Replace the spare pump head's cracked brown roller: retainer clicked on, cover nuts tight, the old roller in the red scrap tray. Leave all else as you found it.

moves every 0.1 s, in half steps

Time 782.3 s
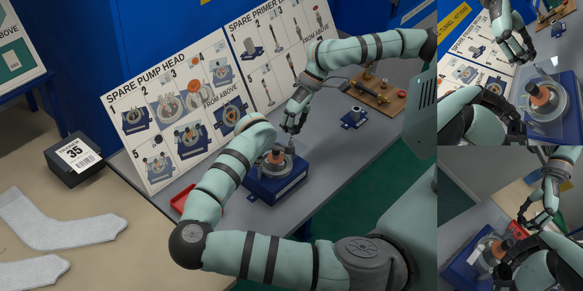C546 R542755511500600500422500437020t513522604i520555605m505555605e630714540 L518755486500600500500500400019t513478604i520447605m505445605e483719398

R492502484 L513502512
R496500491
R500498496
hold
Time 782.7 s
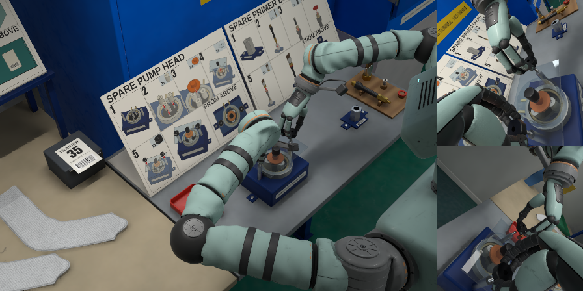C546 R541756509500600500423500436020t513522604i520555605m505555605e628714540 L519756488500600500500500400019t513478604i520447605m505445605e483719400

L502498499
hold
R502500499 L504496500500498500500
R502502499 L506496500
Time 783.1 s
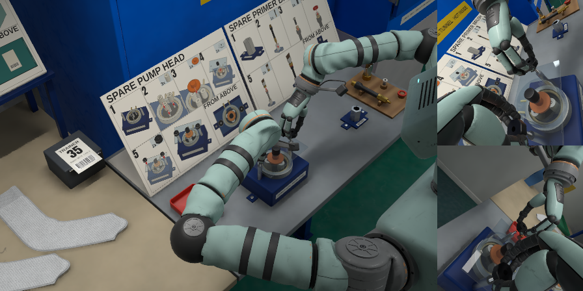C546 R541756509500600500423500437020t513522604i520555605m505555605e629714540 L520756488500600500501500400019t513478604i520447605m505445605e483719400

R504504499 L506498500
R504506499t500515496m501494498e500498500 L504502499
R502508499 L501504497
R499508498 L501506497
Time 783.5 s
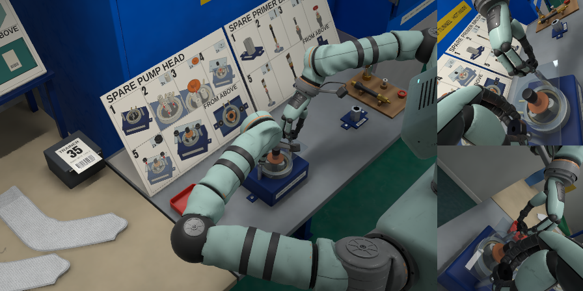C546 R541758509500600500423500436020t513522604i520555605m506555605e629714540 L520757488500600500501500400019t513478604i520447605m505445605e483719401

R501510497 L501508497
R502512499 L500510500
L500510500
L498510501t502486497i498507498m500506498
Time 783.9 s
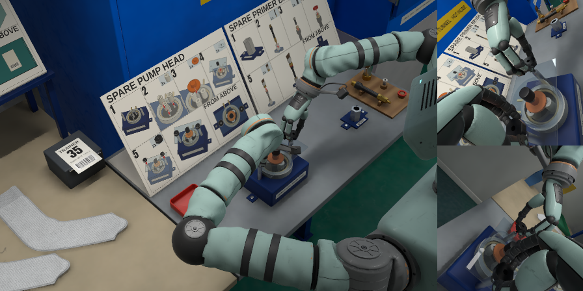C546 R541758508499600500423500436020t512522604i520555605m506554604e629714540 L521758488500600500501500400019t513478604i520448605m505446605e483721401

Lt502485496i498508498
L497508499t502483495m500506498
hold
hold
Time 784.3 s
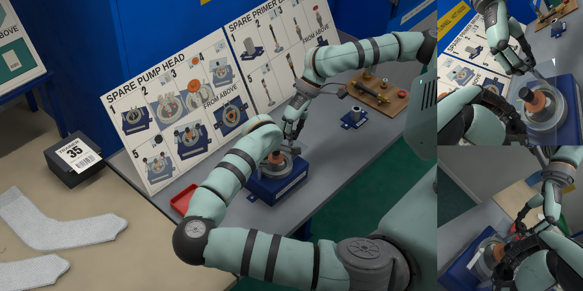C546 R541758509499600500423500437020t512522604i520555605m506554604e629715540 L521758488500600500501500400019t514478604i520447606m505446604e483721401

R498500501 L496498500i499509497
R498492501 L496490500
R500488500 L498488501
R501484497 L501484497t501486496i498508497m500506498
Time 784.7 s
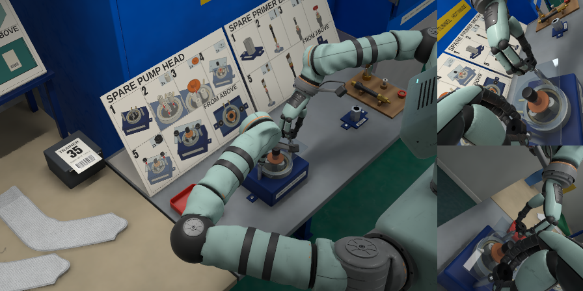C546 R540757509500600500423500436020t512522604i520555605m506555605e629714540 L520757489500600500501500400019t514478604i520448606m505445605e483720401

R505486496 Lt500488497i499507498m500505499
L505492496
Li499507498
hold
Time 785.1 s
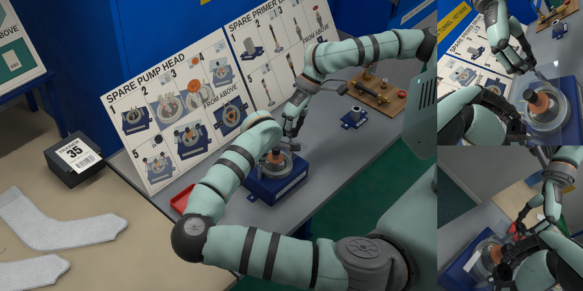C546 R541756509500600500423500436020t512522604i520555605m506555605e629713540 L520756488500600500501500400019t513478604i520447606m505445606e483719401

Rt502515496
hold
L501498497
hold
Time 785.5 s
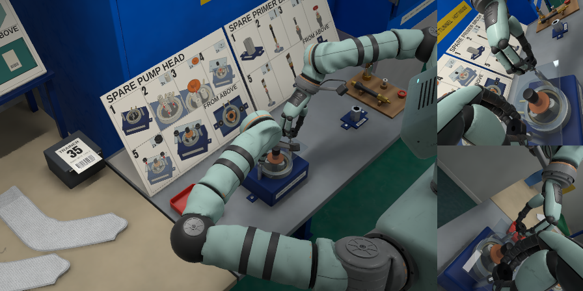C546 R541756509500600500423500436020t512522604i520555605m506555605e629713540 L520756488500600500501500400019t513478604i520447606m505445606e483719401

hold
hold
R499500498 L501500497
R499502498498498501500 L501502497
R501504497 L501504497
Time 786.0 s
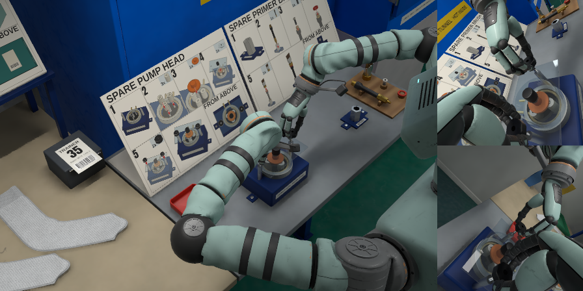C546 R541756509500600500423500436020t512522604i520555605m506555605e629714540 L520757488500600500501500400019t513478604i520447606m505445606e483719400

R501508497t503515495m499494498 L501508497
R501510497 L502508499
R502510499 L502508499
R504508499 L501508497
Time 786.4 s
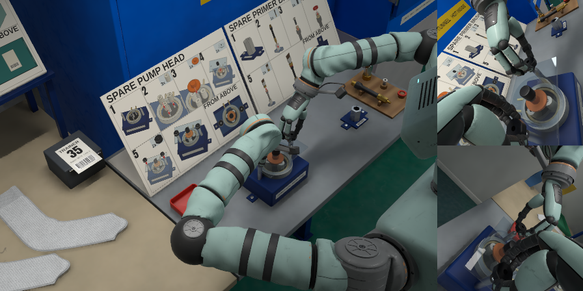C546 R541759509500600499423499436020t513523604i520556605m505555605e629715540 L520759488500600500501500400019t513478604i520447606m505445606e483721400

R503504497 L501506497
Lt502489498
R503498497 Lt502488497m500506497
Lt503486496i498508497m500507497
Lt503484496i498509497
Rt502519494i499489496m500491497 Lt503480493i498511496m500510496
Rt504534484i497481493m500483493 Lt504469487i498517494m499515493
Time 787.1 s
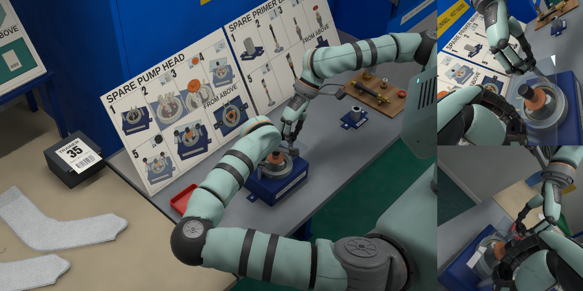C546 R541760509500600499423499436019t513523604i520555605m505555605e629716540 L520760488500600500501500400018t513477604i520448605m505445605e483721400

Rt507544472i496474488m499477488 L503498497501502502500t505465483i497519492m499517492
R503498497500502500500t508544471 Lt505465483i497520492m499518491
R503498497500510500500t508544472m498476487 L501498497500508500500t505466484i497519492
R503498497502538499500t507541476i496476490m498477489 L501498497500538500500t504468486i496518493m500517493
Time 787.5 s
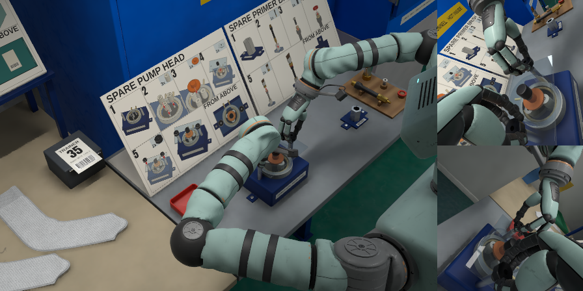C546 R541760509500600499418499442018t511524603i521554605m506555605e629715540 L520760488500600500493500400014t514476604i524453604m503445605e483722400

R503500497501568497500t507537481i496479492m498480491 L502498499500568500500t503475490i493510495m501513494
R503500497499590498500t507531485i497482493m498483492 L500500500500590500500t502480493i495508496m502511495
R503500497500602500500t507525490i498485495m500487495 L498500501500602500500t501485495i496507497m502509496
R503500497500606500500t506520493i497488496m503491496 L498500501500608500500t500488497i497506498m501508497
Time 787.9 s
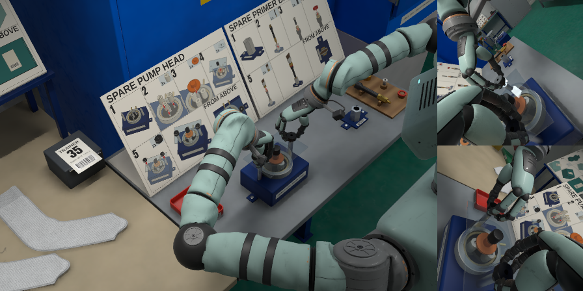C546 R541760509500600500400500508018t512524604i520555605m503554606e631705539 L520760488500600500430499428017t516476604i521449605m505445605e484728402

R501500497500608500500t504514497i498492498m501494498 L501500502500608500500t499491498i498505499m500506499
R501500497500610500500t500505499i500497499m499497499 L501498502500608500500t499496499i500502499m500502499
R501498497500600500500t499500500i501500500m498500500 L501498502500600500500t499499500i501500500m500499500
R502498499502560499500t499500499i501501500m499501500 L501496502500560500500t499500500i500499500m500498500
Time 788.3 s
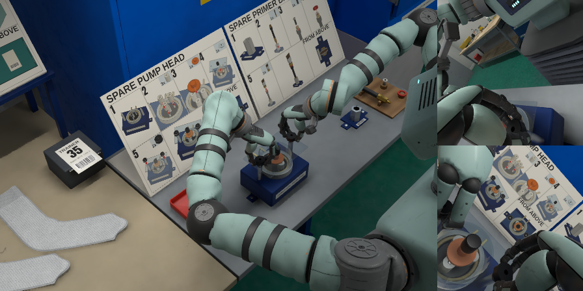C546 R540760509500600499433501574022t511522604i521556605m502555606e618695532 L519760488500600500400500495020t518478605i522448605m504444605e489729417

R504498499502510499500t500499499i500502500m499501500 L501494502500512500500t498501500i500498500m500498500
R504496499502456499500t501499500i500502500m499502500 L502496499501456502500t498502500i500498500m500498500
R504496499500414500500t501495500i500505500m500505500 L502496499501412502500t497505500i500493500m500495500
R504498499501396502500t501494501i499506500m502506500 L502496499500396500500t497506500i500491500m500494500
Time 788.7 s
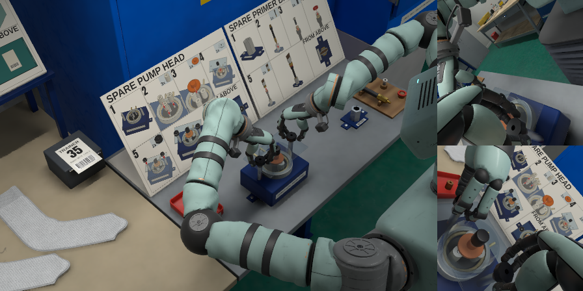C546 R541760508501600499409501541028t511519604i521560606m502559606e624699535 L519760488499600500411499455028t515481605i522443605m504440605e487730412

R504498499501392502500t501496501 L502496499502392499500t497504500i498492500m501496500
R503496501499392503500i499501500m503502500 L501496497502392499500t498501500i498497500m501499500
R501496502499392503500t501500500m502500499 L501496497502392499500e490470463
R498496501499392503500m501500499 L502496499502392499500
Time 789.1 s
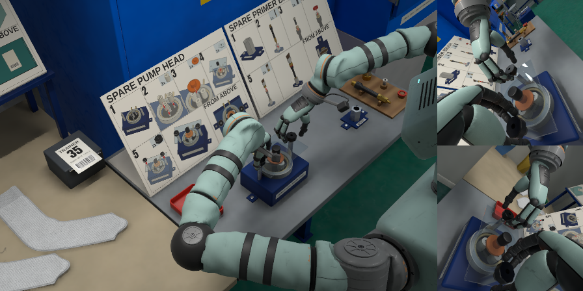C546 R541760509501600501408501460034t512516604i520563606m505562605e632709540 L519760487499600499473498404034t513484605i520438605m505437605e483724400

R498498501498392501500 L502496499504392499500
R500498500498392501500 L502496499504392499500
R501496497498392501500t500503500i500497500m500497500 L502496499502394499500t500496500i500503500m500503500
R500496496498400501500t500508500i500494500m500495500 L502494499501402502500t500494500i500505500m500505500
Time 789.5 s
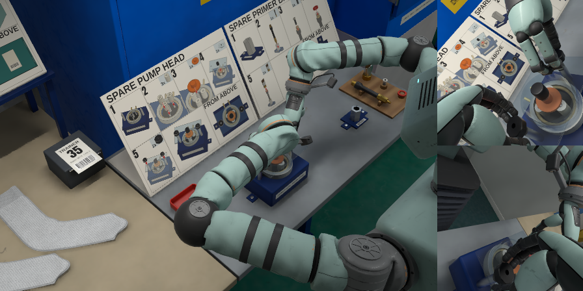C546 R541760509500600500458500409032t512517604i520562606m505561605e621719539 L519760488501600500544499410032t513483605i520438605m505438605e485714406

R500498496500416500500t500505500 L502494499501416502500i500506500m500505500
R501498497500452500500t500504500i500494500m500495500 L504494499501452502500t500495500i500506500m500505500
Rt500499500i500495500m500495500 Lt500498500i500505500m500506500
Rt500508498i499495499m500496499 Lt502481494i499510497m499509496
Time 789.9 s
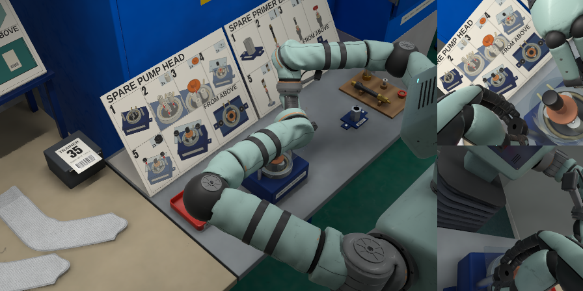C546 R541760509499600499496499400023t513521605i520555606m505556606e611721535 L519760488500600500575500433023t513478605i520443606m506443606e489706414

R501496497502508499500t503529489i498487495m500488494 L501496497501508502500t505464482i497519492m499518491
R502496499502538499500t506544475i497478490m499480489e525492510 L503498497500538500500t507456472i496524488m499522487
R501496497500570500500t506546469i497475488m499477487 L503496497498572501500t506459475i497523490m499520489
R501496497500592500500t505543474i495478490m501478489 L502496499498592501500t507459475i495524490m500522489
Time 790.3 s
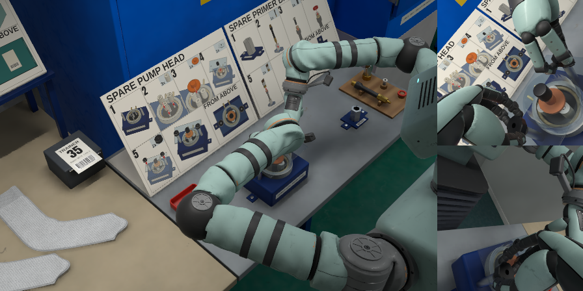C546 R541760509500600500459500409016t514525604i521553605m502554604e618719538 L519760488500600499544499410015t510474604i527450604m506443605e486712408

R503496497500604500500t506543472i493477489m503478488 L502496499500602500500t507462478i491517493m500522489
R502496499500608500500t504540476i497478490m502480490e559456507 L502496499502608499500t510467483i491512495m498519491
R500496500498606501500t503535482i498480492m502482492 L497496499500608500500t509474489i494511496m503515494
R502496499499606503500t501529487i498484494m502485494 L497496499500606500500t505480493i497510497m505510496
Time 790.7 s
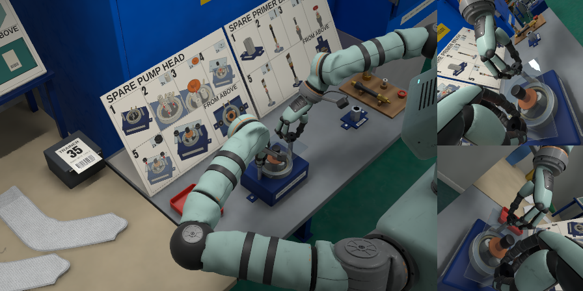C546 R541760509501600500405501468017t514525604i521554605m503555605e631710540 L519760487499600500465499406017t514474604i521445605m503444606e483722399

R503496501500606500500t500525490i498486495m502488495 L503498501499606498500t502484495i497511497m503510496
R502496499500608500500t500521493i497488497m502489496 L504498500500608500500t501486495i497510497m502509496
R502496499500608500500t500514496i498492498m500492497 L504498499500608500500t501490497i498507498m501506497
R503496501500608500500t501505499i500497499m500497499 L504498499498608501500t500496499i499502499m500502499
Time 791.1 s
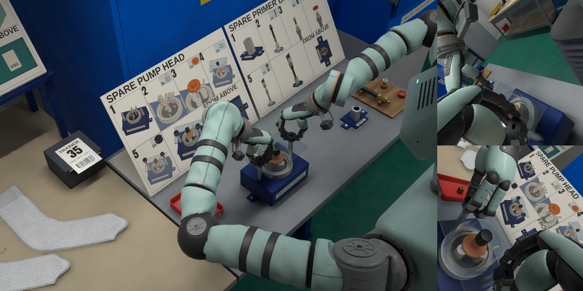C546 R540760509500600498412501548019t512523604i521554606m505556605e626698536 L519760488501600500407501462019t514476604i521445605m504444605e485729409

R504496500502600499500t501500500i500501500m499500500e421448458 L504496499499600503500t501500500i500499500m499500500
R504496500503560501500i500502500m500501500 L506496498501562502500t501500500i500498500m500498500
R504496499503510501500t500500499i500502500m500502500 L506498498499512503500t500501500i500497500m500498500
R504498499500456500500t500499499i500502499m500502500 L504498499497454503500t500501499i500497500m500497500
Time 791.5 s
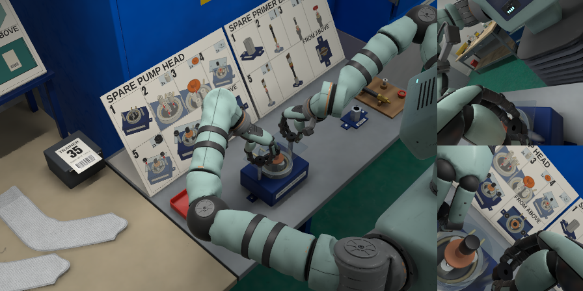C546 R541760509500600500429500571023t513522604i522557606m504558606e617691530 L519760488501600500400501491024t514479605i521443605m503442606e490728419

R504498499499414498500t500494499i500505499m500505499 L502498499499412503500t500505499i500494500m500495500
R504498499500396500500t500492500i499507500m500506500 L502498499501396502500t499507500i499495500m501495500
R502498499499392503500t500495500i498506500m501503500 L501496497503392501500t499506500i499497500m502498500
R501496502499392503500t500499500i498502500 L501496497502394499500t499502500
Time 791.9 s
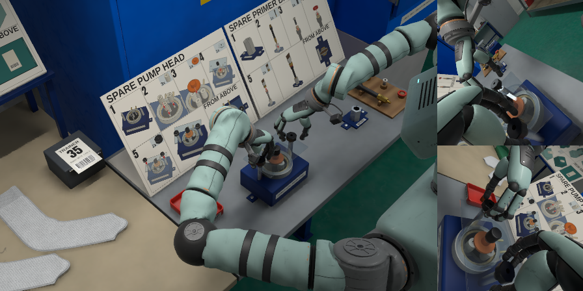C546 R541760509501600500401501511035t513515604i521563605m504563605e630702538 L519760488499600500429499430035t514485604i521438605m504437606e484727404

R500496500499394503500t500501501 L501498497502396499500t499499500
R498496501499394503500i500499500 L501498497502394499500e496466484
R498496501499392503500 L502496499502394499500
R500498500498392501500 L502496499502394499500
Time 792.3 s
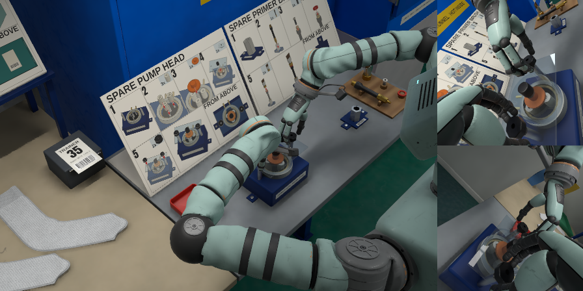C546 R541760509501600501431501428034t513516605i520563605m505562605e628713540 L519760488501600499512499401034t513484604i520438605m505438606e483719400

R501496497496392501500t500503500i500499500m500498500 L502494499503392501500t500498500i500502500m500503500
R501496497496400501500t500506500i500493500m500495500e421522479 L502494499501400502500t500493500i500508500m500506500
R501496497498412501500i500490500m500495500 L502494499501412502500t500496500i500505500
R500496496501446502500t500506500i500496500m500495500 L501496497501446504500t500496500i500505500m500506500
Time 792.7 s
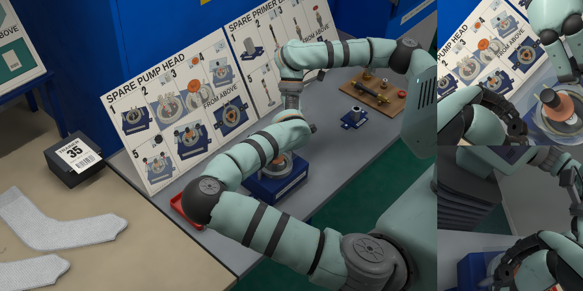C546 R541760509500600499489499401025t513521605i520557605m505559605e613719536 L519760488501600500570499428024t513479604i520443605m505442606e489707412

R499498496500480500500t500505500i500496500m500495500 L501496497501480504500t500496500m500501499
Rt500506498i499497499m500497499 Li499500500
Rt502526490i498486496m500488495 Lt501494499i499504499m500506498
Rt505541476i497479491m499480489 Lt503474490i498515495m499516494
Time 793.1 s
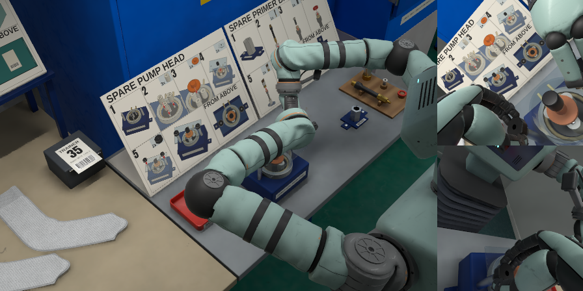C546 R541760509500600499498499400018t514524604i520553605m506556605e611719535 L519760488500600501576501435021t513477604i520444605m505443605e490705414

R501496497t505542474i497478490m499479489 Lt506459476i497524490m499525488
R500496496501502502500t504541476m499479489 L500496496500502500500t507455469i496526488m499526485
R500496496501504502500t503538478i497479491m501480490 L501496497500504500500t507456471i493523490m500526486
R497496497500520500500t500537479i503476490m504483491 L501496497500520500500t506459475i492519492m500525487
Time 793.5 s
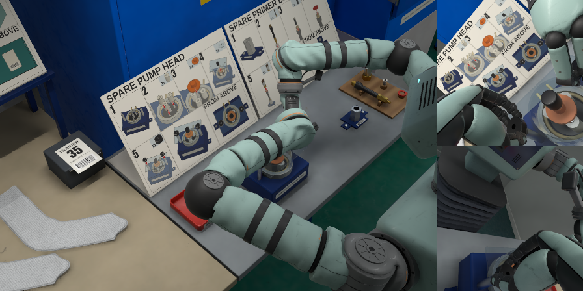C546 R541760509500600499494499400015t519526604i515555605m501553604e611719535 L520760488500600500573501432016t513475604i522447605m503444605e490705414

R499496498502552499500t497535480m505484492 L499496498500552500500t505464480i494518492m500522489
R501496497502582499500t495532483i501478492m503486493 L499498496497580499500t504470486i496517494m501519492
R501496497500598500500t494529486i502482494m501486494e574476519 L498498494498598501500t500476490i501514495m500515494
R502496499500606500500t494527489i502484495m499487495 L500498496500606500500t497484494i500510497m499511496
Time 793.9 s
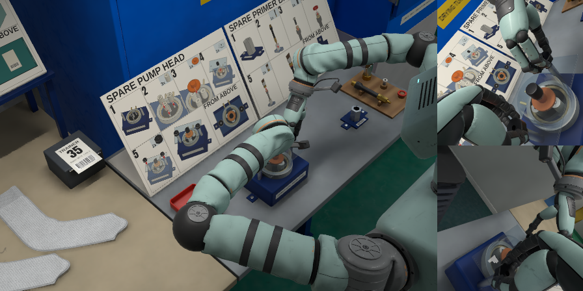C546 R541760509501600500435501424017t515525604i519554605m505556605e624716539 L520760488499600499518499402017t516475604i520446605m504445606e484714404

R501496502500608500500t494524490i501486495m500489495 L499498496500608500500t496489497i500507498m501508497
R501496502499606503500t497521493i499490497m500489496 L499500496499608498500t496492497i499506498m501508497
R501496502499604503500t499516494i498494498m499491496 L499498498499606498500t497490497m501509497
R501498502500604500500t500515495 L497498499499604498500t499484495i498509497m500513495
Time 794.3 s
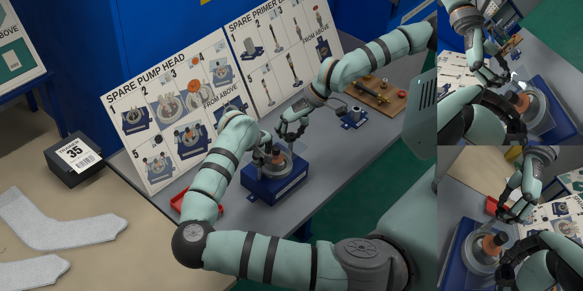C546 R541760508501600499400500494018t510525604i521553605m506558606e632703538 L519760488499600499441499419019t513476604i520446605m505444606e483724400

R501498504500606500500t501515495m499489496 L499498498500606500500t501475491i498513496m500517493
R501496504502610499500t501509498i499496499m500493498 L500498500500608500500t500483495i499509498m500511496
R501496504502610499500t500501500i500499500m500499500 L500498500500608500500t500498500i500501500m500502500
R504496505503590501500t499499500i501500500m500501500 L502498499500590500500t500501500i500499500m499499500
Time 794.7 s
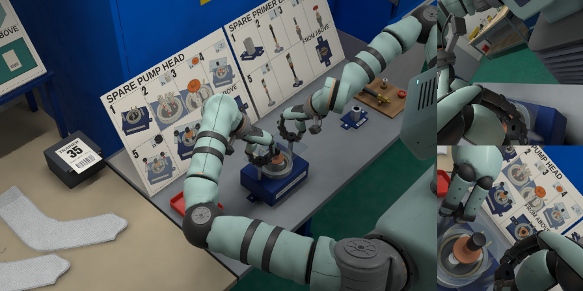C546 R540760508500600498422501562020t511523604i521554605m506558605e620693532 L519760487500600501402500479019t513476604i521446606m505443606e488728414

R505496502503546501500t499499500i500501500m500502500 L504498500498546501500t500502500i499498500m500498500
R504496500502494499500t499499499i500502499m500502500 L504498500499494503500t500502500i499498500m500498500
R504498500502440499500t499499499m500503500e545528528 L504498500499440503500t499503500i500497500m500497500
R504498499500404500500t500494500i499507500m500505500 L504498499500404500500t499506500i500494500m500495500
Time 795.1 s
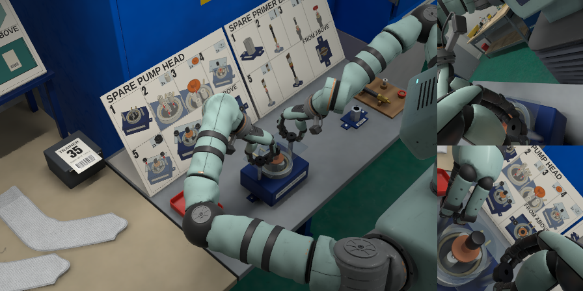C546 R541760509501600499416501554026t510521604i522557605m506561606e620692532 L519760488499600499405499468026t513480605i520442606m505440606e488728415

R504496499500392500500t501494500i499507500m500503500 L502496499502392499500t499505500m500496499
R504496499500390500500m499500500 L502496499502392499500t500503500m500498499
R502496499499392503500t502499500i499501500 L501496497502396499500
R498496501497396503500 L501496497502398499500
